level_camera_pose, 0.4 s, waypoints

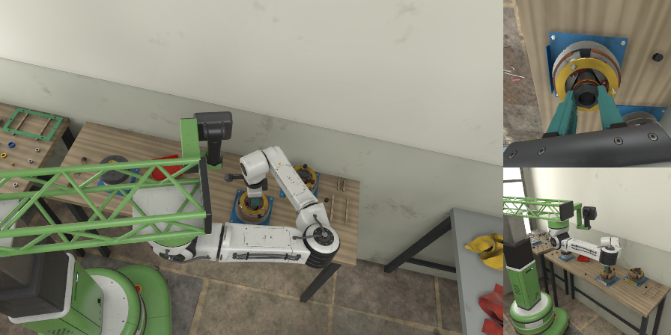R 130 1208 638, 12 99 0, -7 1 100, 33. Base. Camera 1313, 8 84 54, 100 -10 0
R533802410512599500493501600033 B500500500

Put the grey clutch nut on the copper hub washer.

R532802410512599500493501600046
